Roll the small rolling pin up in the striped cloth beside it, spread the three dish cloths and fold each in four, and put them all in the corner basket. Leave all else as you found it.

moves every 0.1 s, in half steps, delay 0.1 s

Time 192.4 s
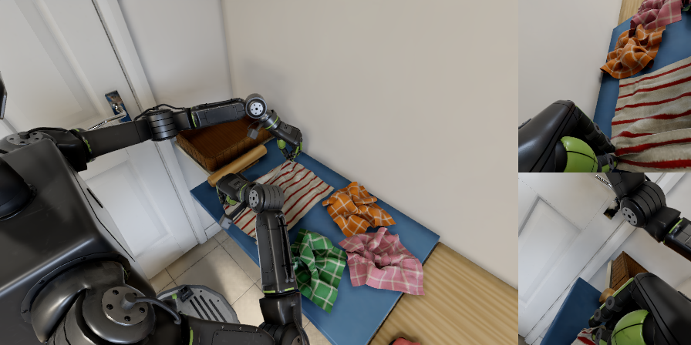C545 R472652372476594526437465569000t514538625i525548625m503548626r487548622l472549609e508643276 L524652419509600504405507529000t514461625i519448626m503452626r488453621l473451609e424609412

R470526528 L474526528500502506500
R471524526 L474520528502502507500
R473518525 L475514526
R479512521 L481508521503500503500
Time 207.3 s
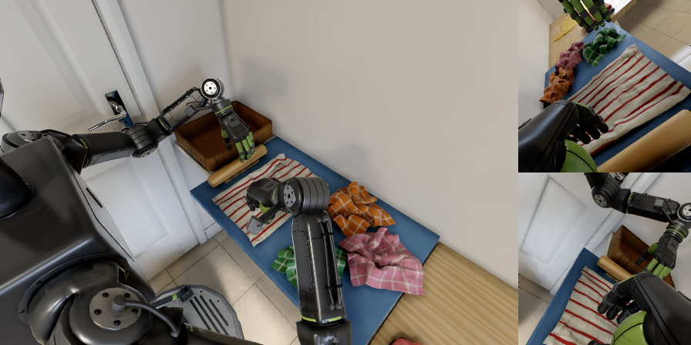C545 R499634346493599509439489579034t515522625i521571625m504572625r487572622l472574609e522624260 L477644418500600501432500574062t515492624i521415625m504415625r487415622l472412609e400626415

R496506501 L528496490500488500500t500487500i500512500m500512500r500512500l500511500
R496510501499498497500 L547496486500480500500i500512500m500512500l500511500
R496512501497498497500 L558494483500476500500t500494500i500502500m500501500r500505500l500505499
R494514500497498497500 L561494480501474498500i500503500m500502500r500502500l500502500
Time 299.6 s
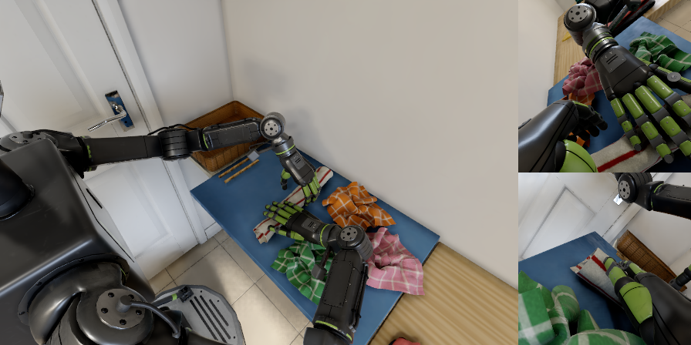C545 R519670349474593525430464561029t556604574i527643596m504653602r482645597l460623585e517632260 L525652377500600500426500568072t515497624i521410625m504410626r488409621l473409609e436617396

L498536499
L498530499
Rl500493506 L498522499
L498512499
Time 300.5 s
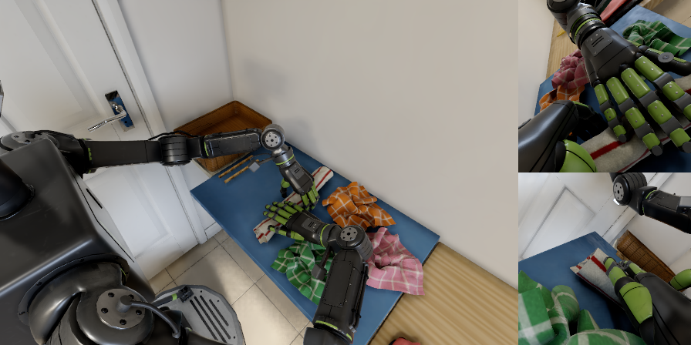C545 R519670349474593525430464561029t556604574i527643596m504653602r482644597l460623585e517632260 L525660376500600500426500568070t515495624i521411625m504411625r488410621l473411609e435620395

Lt500494500i500506500m500505500r500505500l499501499
Lt500495500i500506500m500505500r500505500l499498499
Lt500495500i500505500m500505500r500505500l499497498
Lt500496500i500505500m500505500r500505500l499492498
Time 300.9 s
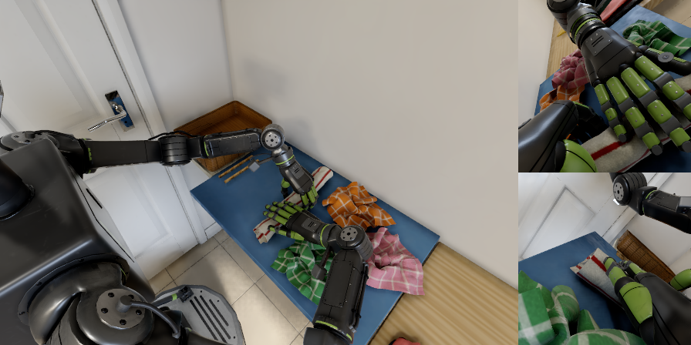C545 R519670349474593525430464561029t556604574i527643596m504653602r482645597l460623585e517632260 L525660377500600500426500568057t515489624i521418625m504417625r488416621l473418611e435620395

Lt500496500i500505500m500505500r500505500
Lt500496500i500505500m500505500r500505500
Lt500496500i500505500m500505500r500505500
Lt500496500i500505500m500505500r500505500
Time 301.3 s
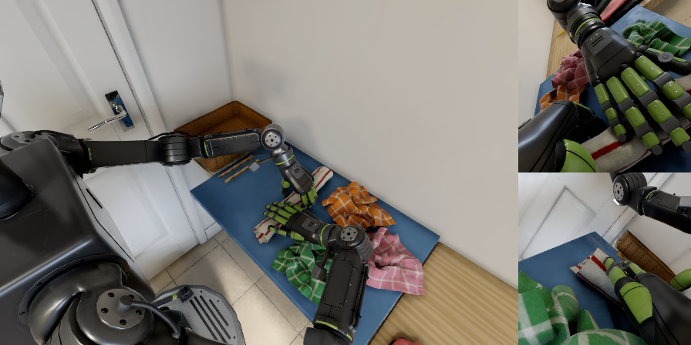C545 R519670349474593525430464561029t556604574i527643596m504653602r482645597l460623585e517632260 L525660377500600500426500568046t515484624i521424625m504423625r488423621l472410609e435620395

Lm500505500r500505500
Lt500496500i500505500m500505500r500505500
Li500505500m500505500r500505500
Li500506500m500506500r500505500
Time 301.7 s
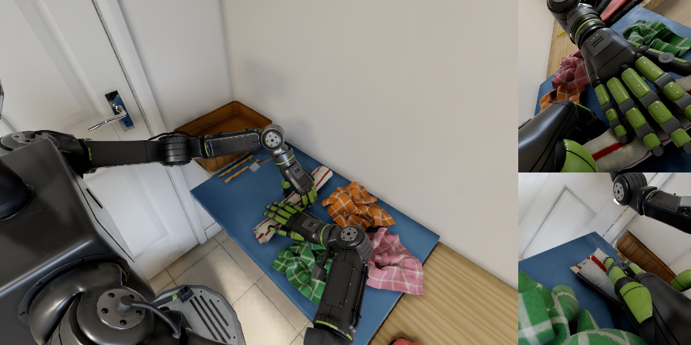C545 R519670349474593525430464561029t556604574i527643596m504653602r482645597l460623585e517632260 L525660376500600500426500568041t515483624i521427626m504427626r487426622l472410609e435620395

Lt499500500i500507500m500506500r500506500
Li500508499m501507499r500506499
Lt500499500i500503499m501508499r500507499
Lt500498500m500508499r500507499
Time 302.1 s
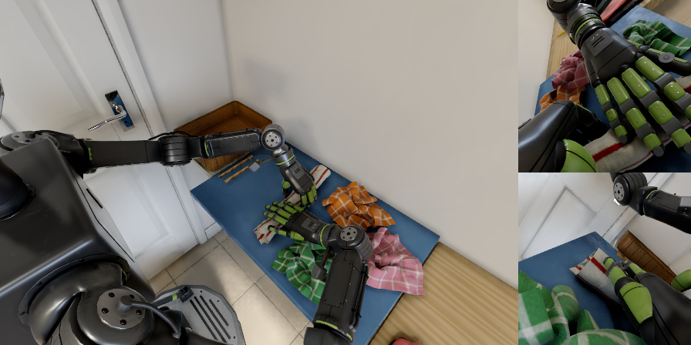C545 R519670350474593525430464561029t556604574i527643596m504653602r482645597l460623585e517632260 L525660376500600500426500568040t515485625i521430626m504431626r487431622l472410609e435620395

Lt500498500
Lt499496500i500502500m500503499r500506499
Lt500485498i500507499m501505498
Lt501475495i500512497m501507496
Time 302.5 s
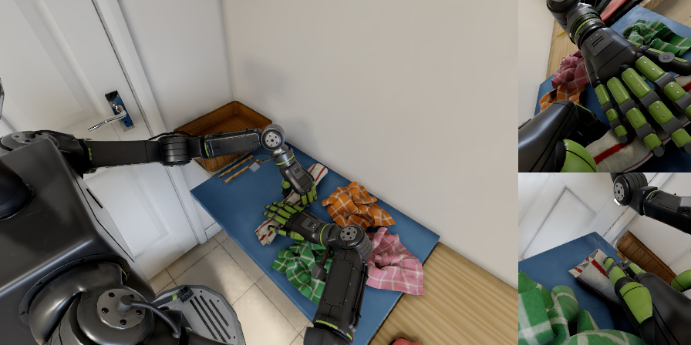C545 R519670350474593525430464561029t556604574i527643596m504653602r482645597l460623585e517632260 L525660376500600500426500568040t516487625i521431626m503433627r487434622l472410609e435620395

Lt501469493i500515496m501509496r501505498l500501500
Lm500510496
hold
Rl499492507 Lr501504499l500502500
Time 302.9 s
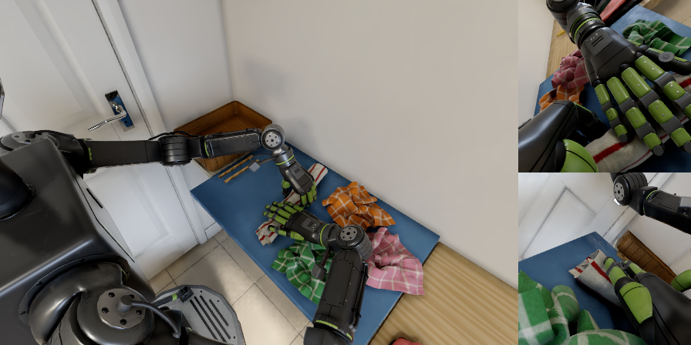C545 R519670350474593525430464561029t556604574i527643596m504653602r482645597l460623585e517632260 L525660377500600500426500568038t516485625i521431626m504433626r487434622l472411609e435620395

Li499516496
hold
Ll500502500
R501504498 Lt501471493
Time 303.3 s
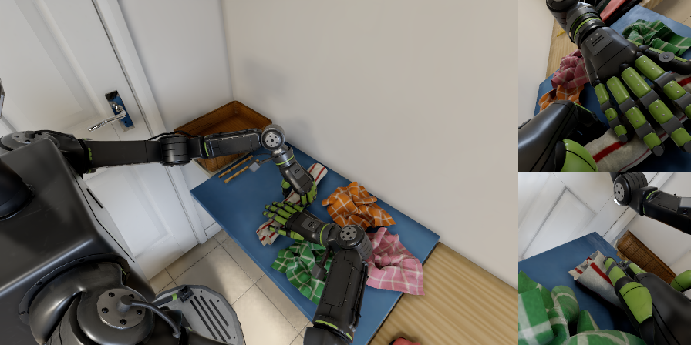C545 R519670350474593525429464561029t556604574i527643596m504653602r482645597l460622585e517632260 L525660377500600500426500568038t516484625i521430626m503433626r488433622l472413609e435620395

R499494496l499493507
R496480492 Ll500501500
R496462486l500495505 Ll500501500
R498448480e513474479 Lm501511496l500501500
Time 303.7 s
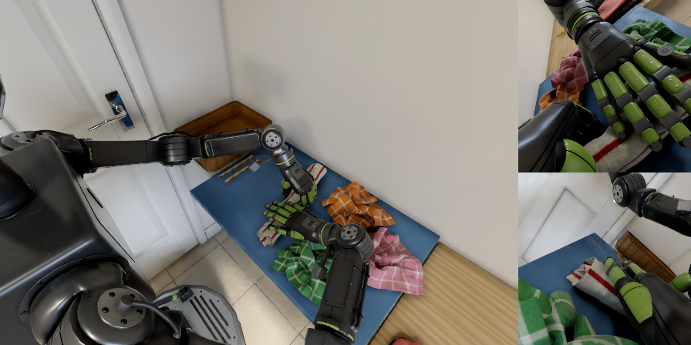C545 R519667348474594524430465562029t556604574i527643596m504653602r482645597l459618590e517631259 L525660377500600500426500568038t517484625i521430626m503433626r488434622l472416609e435620395

R502442469l501502498 Ll500501500
R506444462l501505495 Ll500501500
R510448457l500505495 Ll500501500
R510448457 Ll500501500
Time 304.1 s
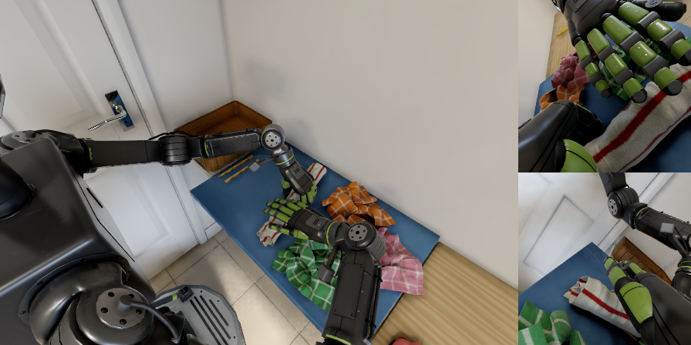C545 R521654340475594523430466563029t556604574i527643596m504653602r482645597l460621587e520624251 L525660377500600500426500568038t517484625i521431626m504433626r488434622l472417609e435620395

R506454462498504499500l500502498
R503460470495512496500 Ll500501500
R501464477493518496500
R499466483493522496500 Ll500501500
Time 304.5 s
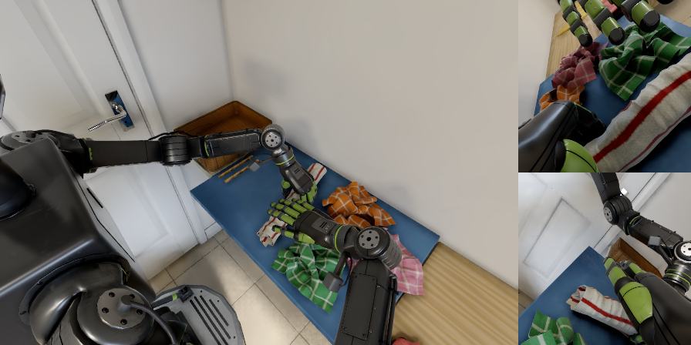C545 R522646334478595522433468567029t556604574i527643596m504653602r482645597l460622585e520620245 L525660377500600500426500568038t517484625i521431626m504433626r488434622l472418609e435620395

R499470485490524497500
R498472487491524495500 Ll501501500
R500470487491524495500 Lt500470493
R499470485491524495500 Ll500501500
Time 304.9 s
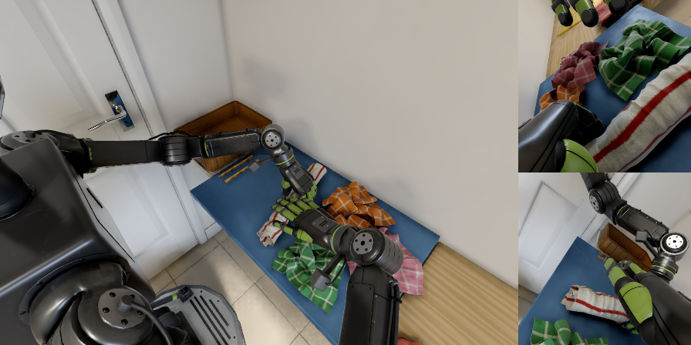C545 R523640330485597519447476581029t556604574i527643596m504653602r482645597l460622585e520613236 L525660377500600500426500568038t517484625i521431626m504433626r488434622l473419609e435620395

R499470485491524495500
R499470485491524495500 Ll500501500
R500470487491524495500 Ll500501500
R498470487491524495500
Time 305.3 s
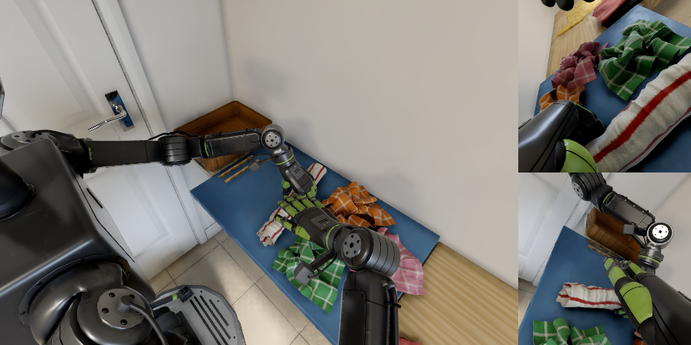C545 R524634327492599514462484591029t556604574i527643596m504653602r482645597l460622585e519606230 L525660377500600500426500568038t517484625i521431626m504433626r488434622l472420609e435620395

R498472487491522495500 Ll500501500
R500474487493520496500 Ll500501500
R499478489495516496500
R498482493495512496500 Ll500501500
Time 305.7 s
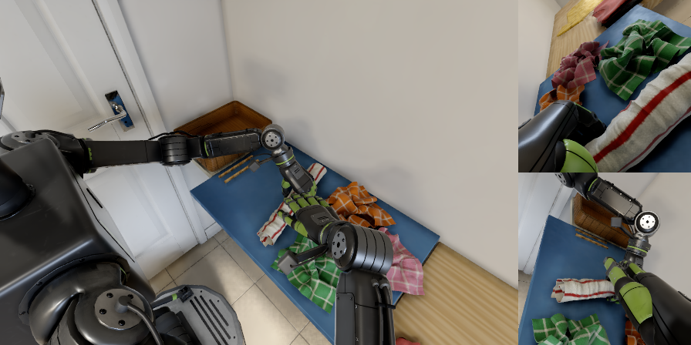C545 R524629324497599510476490597029t556604574i527643596m504653602r482645597l460622585e518601226 L525660377500600500426500568038t517484625i521431626m504433626r488434622l472421609e435620395

Ll500501500
R496496499498502499500
Ll500501500
Ll500501500
hold
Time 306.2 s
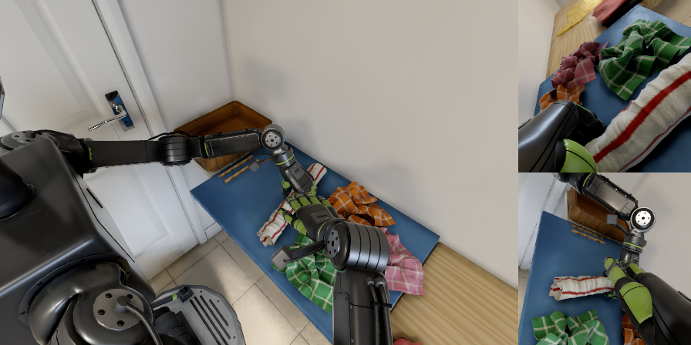C545 R524628324498600508479492597029t556604574i527643596m504653602r482645597l460622585e518600226 L525660377500600500426500568038t517484625i521431626m504433626r488434622l472424609e435620395

Ll500501500
hold
R496496501 Ll500501500
Ll501502500
hold
R497498501
Ll500501500
L498494499
L496490501
L496482501l500501500
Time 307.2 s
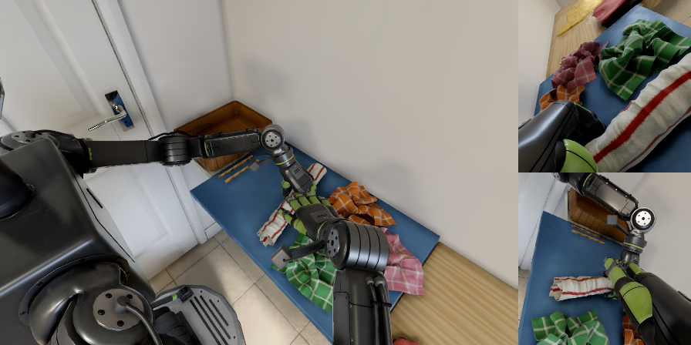C545 R524628324498600508479492597029t556604574i527643596m504653602r482645597l460622585e519600226 L525660377500600500426500568038t517484625i521431626m504433626r488434622l473426609e435620395

L493476502
L494472500l500501500
L493472502l500501500
L490472505
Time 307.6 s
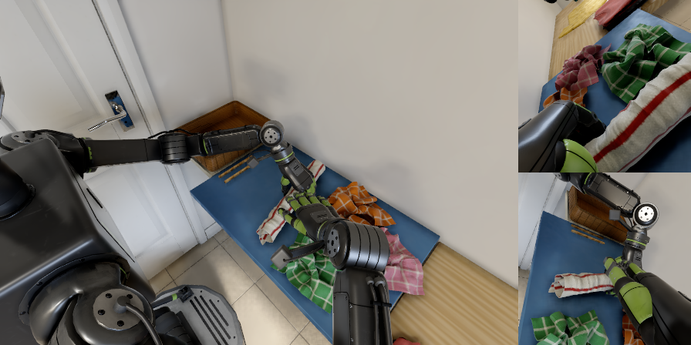C545 R524628324498600508479492597029t556604574i527643596m504653602r482645597l460622585e519600226 L524657377500600500426500568038t517484625i521431626m504433626r488434622l473426609e435619396

L485476508l500501500
L482480511l500501500
L481482513
L483484513i500517495l500501500
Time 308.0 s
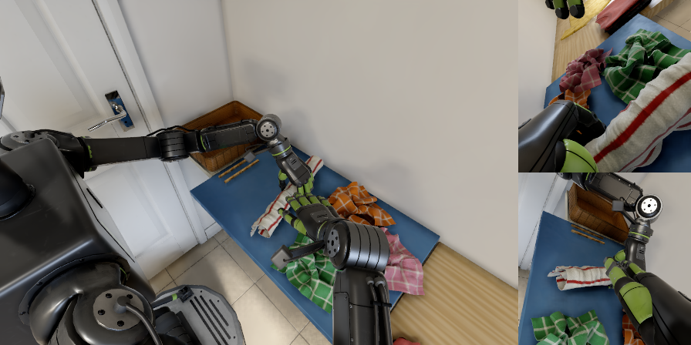C545 R524628324498600508479492597029t556604574i527643596m504653602r482645597l460622585e519600226 L522652379500600500426500568038t517484625i521431626m504433626r488434622l472428609e432618399

L487488508l500501500
L491490503
Lr500504499l500501500
L496496501l500501500
